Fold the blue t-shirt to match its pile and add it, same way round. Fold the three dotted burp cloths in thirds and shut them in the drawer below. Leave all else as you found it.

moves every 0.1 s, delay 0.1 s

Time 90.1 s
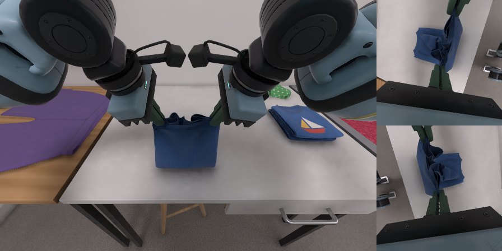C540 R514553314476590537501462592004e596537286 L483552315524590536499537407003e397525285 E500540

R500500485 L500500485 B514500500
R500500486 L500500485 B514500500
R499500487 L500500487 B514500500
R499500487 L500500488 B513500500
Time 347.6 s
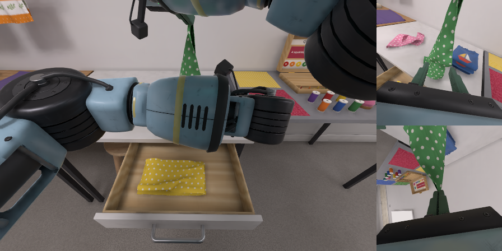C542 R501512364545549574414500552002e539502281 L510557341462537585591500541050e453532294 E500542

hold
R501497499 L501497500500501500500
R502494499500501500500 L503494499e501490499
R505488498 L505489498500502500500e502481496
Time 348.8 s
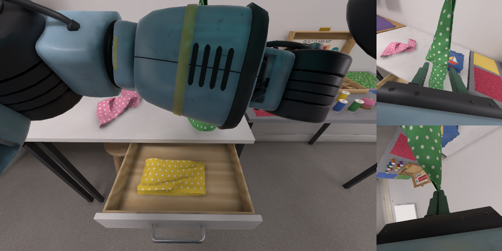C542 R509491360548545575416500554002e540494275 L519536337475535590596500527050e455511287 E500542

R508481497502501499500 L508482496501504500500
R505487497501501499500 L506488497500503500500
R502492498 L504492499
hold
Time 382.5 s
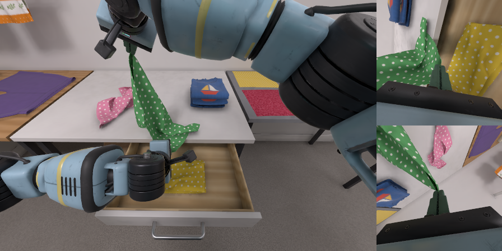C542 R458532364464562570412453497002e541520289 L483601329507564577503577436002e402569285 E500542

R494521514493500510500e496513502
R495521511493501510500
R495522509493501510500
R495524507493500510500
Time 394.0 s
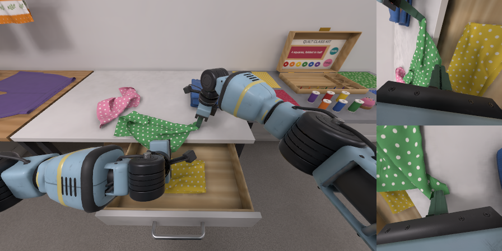C542 R509605364480598506526500597000e560553294 L483601329507564577503577436002e402569285 E500542

hold
hold
R500504500
hold
R500503500
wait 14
R500504500
hold
R500503500
hold
hold
hold
hold
hold
hold
hold
hold
hold
hold
hold
R500504500
hold
R500503500
hold
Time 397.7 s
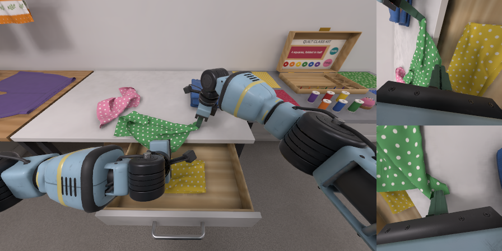C542 R509605364480598506526500597000e560553294 L483601329507564577504577436002e402569285 E500542

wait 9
R500504500
hold
R500503500
hold
hold
hold
R501501503499500500500
R501499505497500501500
hold
R500499501
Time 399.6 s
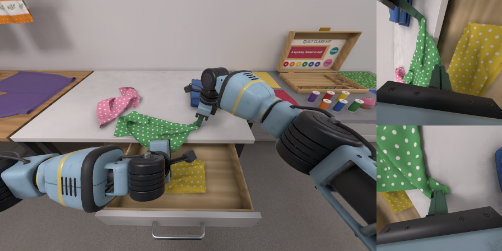C542 R510604365479598504526502596000e557552294 L483601329507564577503577436002e402569285 E500542

hold
hold
R500498500500500499540
R500497500500500499540
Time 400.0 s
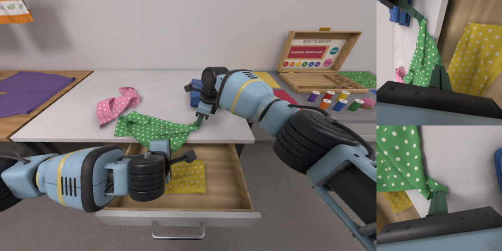C542 R510604365479598503526503597000e556551294 L483601329507564577503577436002e402569285 E500542

R500498500500500500540
R500500500500500500530
hold
R500500500
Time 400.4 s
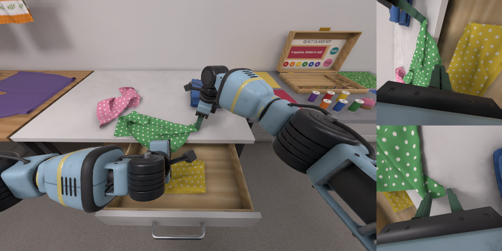C542 R510603365480598503526502597046e556551294 L483601329507564577503577436002e402569285 E500542

hold
hold
R500500497
R499500494500500501500
R499501495
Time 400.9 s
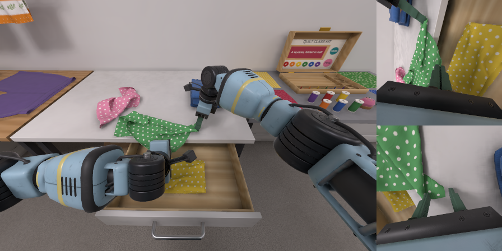C542 R510603364480598503526502597046e557551294 L483601329507564577504577436002e402569285 E500542

R499501497
R500502498
R500503499
R500503500
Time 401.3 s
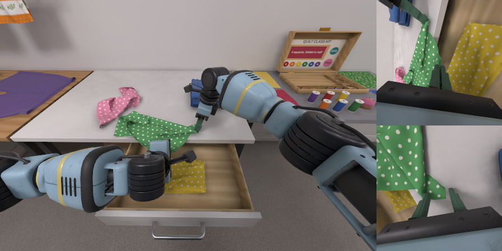C542 R510604363479598503526503597046e560553294 L483601329507564577503577436002e402569285 E500542

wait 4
R500501500
R500503500
R500504500
R500504500
hold
hold
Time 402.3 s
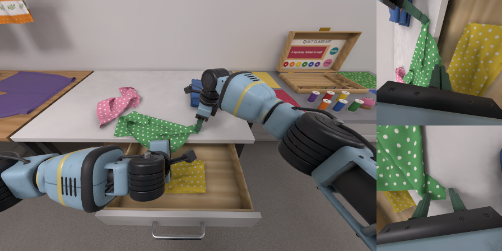C542 R509605363479598503526503597046e560553294 L483601329507564577503577436002e402569285 E500542

hold
R500502500499500500500
R500501500
R503501499
R506501497
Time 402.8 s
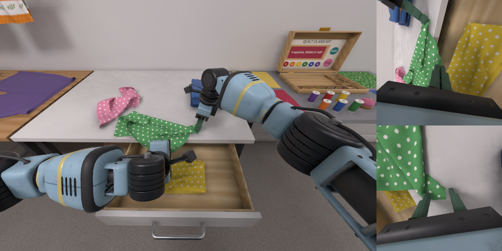C542 R510605363479598502526504596046e560553294 L483601329507564577504577436002e402569285 E500542

R505501496
R502501496
R500502497
R499503499
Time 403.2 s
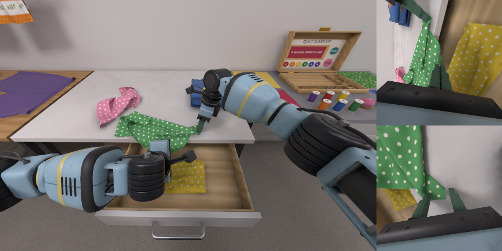C542 R511605361479598502526503596046e563554294 L483601329507564577503577436002e402569285 E500542

R500504499
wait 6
R499503499
hold
hold
R500499499499500499500
R500495499
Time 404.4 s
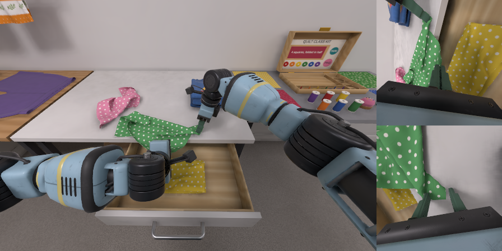C542 R511605361479598502526503596046e563554294 L483601329507564577503577436002e402569285 E500542

R499493500
R500495500
R501498498
R502499496
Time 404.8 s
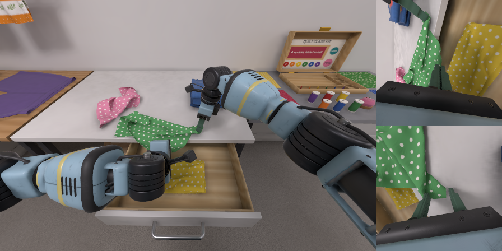C542 R511603361480598502526504596046e564553294 L483601329507564577504577436002e402569285 E500542

R502500497
hold
hold
R500500499500504500500
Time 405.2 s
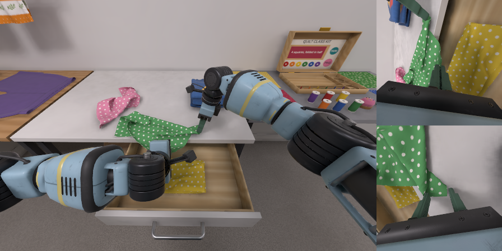C542 R512603360480598502526504596046e565553294 L483601329507564577503577436002e402569285 E500542

R501500497500508499500
R501500497500508499500
R501501498500508499500
R501504499500507498500
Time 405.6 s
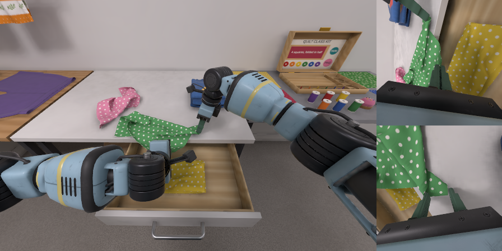C542 R512603359481598504535503594046e567554294 L483601329507564577503577436002e402569285 E500542

R500507500500506499500
R499505500
hold
hold
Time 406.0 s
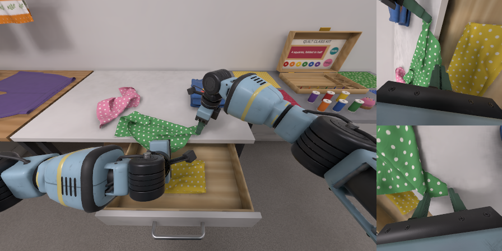C542 R512605359483598505543503590046e568555294 L483601329507564577504577436002e402569285 E500542

R500500500
R500502500
R500503500
R500504500
hold
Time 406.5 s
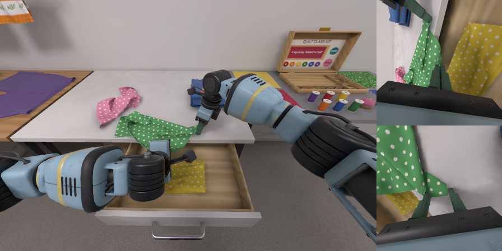C542 R512605359483598506542502591046e568555294 L483601329507563577503577436002e402569285 E500542

R500505500
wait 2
R500504500499500499491
R500504500500500499500
R500504499500500500491
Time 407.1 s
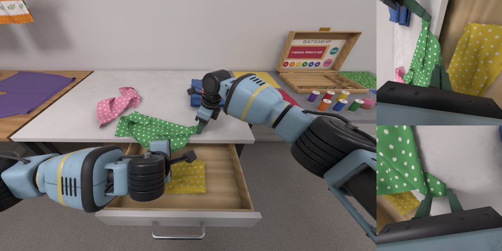C542 R512605359484598506543502590037e568555294 L483601329507564577504577436002e402569285 E500542

hold
R501504500500500500491
hold
R501504501500500499491
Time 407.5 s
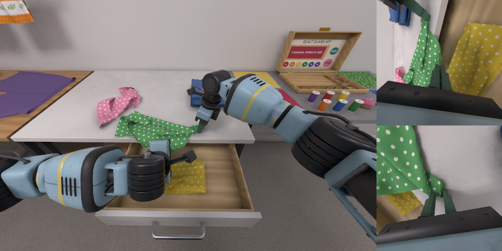C542 R512605359483598506543502590020e568555294 L483601329507564577504577436002e402569285 E500542

hold
R500504500500500500495
hold
R500504500500500500497
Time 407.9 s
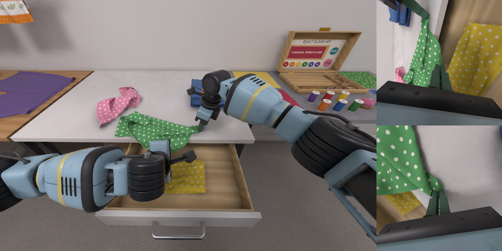C542 R512605359483598506543501590005e568555294 L483601329507564577503577436002e402569285 E500542

hold
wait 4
R500501499 L499498501
R501498498501499500500 L497494502499501499500
R501491497503498500500 L495489504498502498500
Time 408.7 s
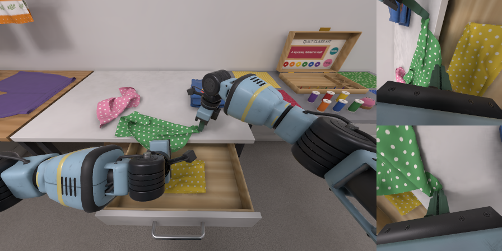C542 R512605359483598507542501591002e569555294 L482600329507564577504577436002e401568285 E500542

R501483496504497499500 L493484505497503498500
R502476495505495499500 L490478507496503497500
R502473494506495499500 L488474508495504496500
R502471494506495500500 L488471508495504495500
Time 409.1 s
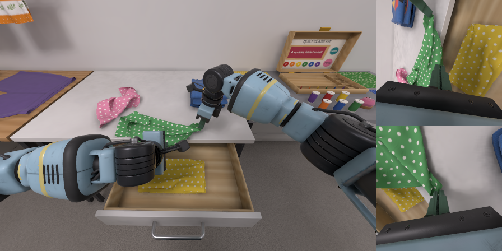C542 R513597357484598513537494593002e575552293 L479592332513567573504573432002e394563283 E500542

R502469493506494500500 L488470508495504495500
R501469492506494499500 L488470507495505496500
R501469493507494499500e511484498 L489469506495505496500e486480494
R501469493507494499500e511483498 L490469505495504495500e488480494
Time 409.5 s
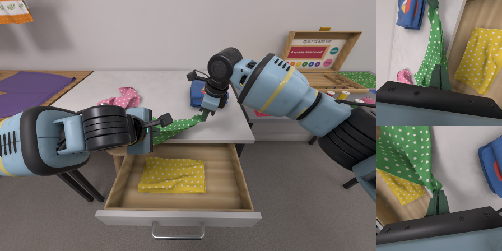C542 R513583354483596521529485594002e580546292 L473578335523571567503568427002e387555280 E500542

R501468493506495500500 L491469503495504495500
R500468492505495500500 L492469501495504496500
R500468492504496499500 L492468501496503497500
R500468492504496499500 L493468500497502498500
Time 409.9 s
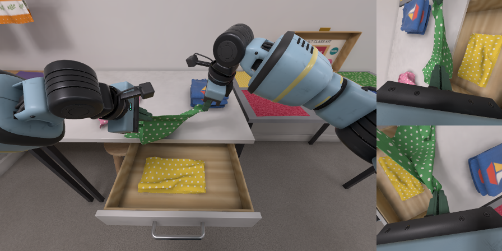C542 R514569350482594528521476595002e584540292 L470565336531574560503562422002e383548278 E500542

R500468491504497500500 L492468500497502498500
R500468491504497500500 L492467500497503498500
R500468492504497499500 L493467500497503497500
R500468492504497499500e502480497 L493467500497502497500
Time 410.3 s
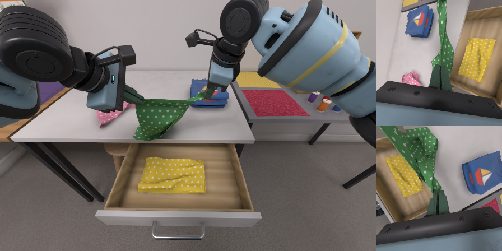C542 R514555347481592533517470594002e585533291 L466550336536575555502558419002e382542278 E500542

R500468491503496500500 L493467500497502498500
R500467491503496500500 L494466500498502498500
R500467491504497500500 L494467500497502498500
R500466491504497499500 L494466500497503498500
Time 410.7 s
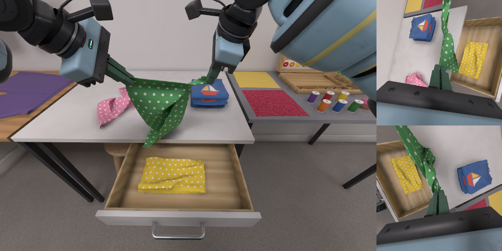C542 R513540343480591537512465593002e585526289 L463535336541576550501555416002e384536279 E500542

R500466491504497499500e498490497 L495466499497503497500e505482501
R500467491504497499500e498481495 L496466499497502497500e506481501
R500467490504497499500e500477493 L496465500497502498500e509481502
R500466490504497500500e499479493 L496465500498502498500
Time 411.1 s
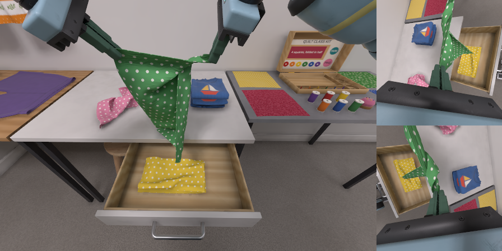C542 R513525339479588542507459591002e584517287 L461520335546577545500551414002e387527279 E500542

R499468491503497500500 L497467500498502498500
R500472493503497500500 L498472500498502498500
R500478494503498499500 L498478499498501498500
R501486496502499499500 L499485500
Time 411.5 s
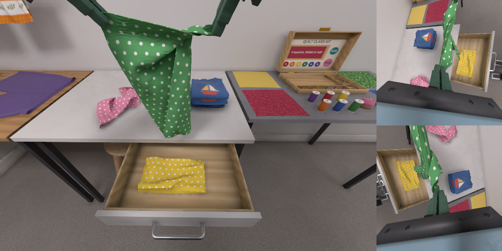C542 R513512335477586545503455589002e582510285 L460506335550576541498548412002e391520280 E500542

R500491497501499500500 L499491500499500500500
R500497498 L499496499
R501501497499500500500 L499501497499500500500
R501505493498500500500 L499505492498500500500
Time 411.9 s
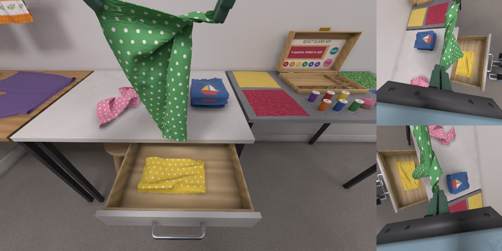C542 R513509333477586546502454589002e582509285 L460503334551577539498547412002e392519280 E500542

R500507489497500500500 L499507489497500500500
R500509485496500500500e508499497 L499509485496500500500
R500510482495499500500e511497495 L499510482495500500500
R501511480494499500500e510499496 L500511480495500501500
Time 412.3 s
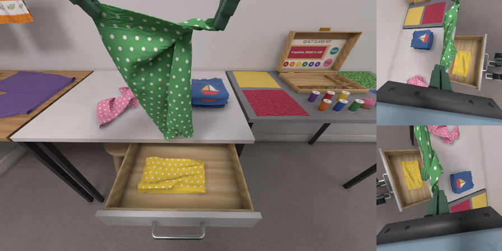C542 R513512328476588541502458591002e585509284 L460506329551578536498543410002e389521279 E500542

R500511480494500501500 L500511479495500501500
R500511480494500501500 L499512480495500500500
R500511480494499500500 L499512480494500500500e490505494
R500512480494499500500e508500497 L499512479494500500500e491503495
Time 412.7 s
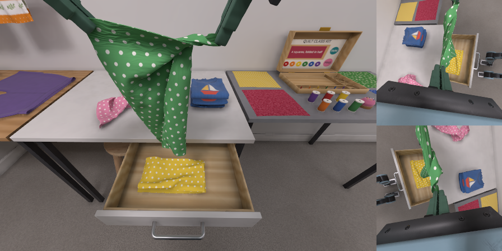C542 R513517319475591533502466594002e588511284 L460511320551581530498536407002e386523277 E500542

R500511480494500501500e510496494 L500511479495500500500e490505495
R500511480494500501500e509499496 L500511480495500500500
R500510481494500500500 L499511481495500500500
R500509484495500500500 L499510484495500500500
